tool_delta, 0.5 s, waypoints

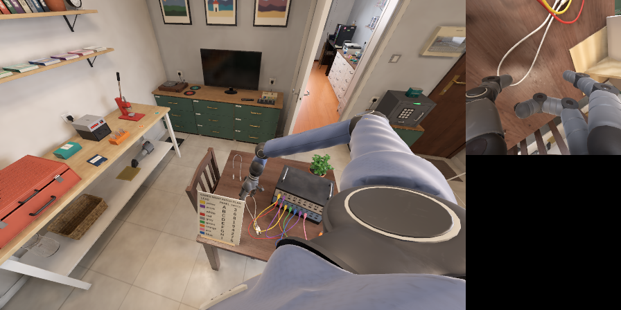R 72 910 552, -23 95 -21, -69 -31 -65, 58, tips 0 -70 174, 15 46 178, -15 -25 119. Base. Camera 1739, 0 69 72, 100 0 0

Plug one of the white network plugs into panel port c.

R506501508500500500501t500500500i500500501 B500500500
